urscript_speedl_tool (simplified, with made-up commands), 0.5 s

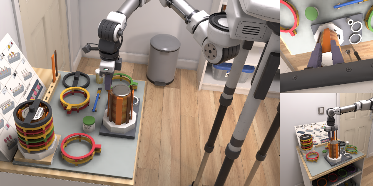R -53 788 978, 0 100 -2, 9 2 100, 21. Base. Camera 1005, 5 64 76, 100 -8 0

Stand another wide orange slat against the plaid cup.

speedl(in_tool([0.001, 0.001, 0.021, 0.00, 0.00, 0.00]), a=5)
rq_move(255)
set_base([0.000, 0.000, 0.000])
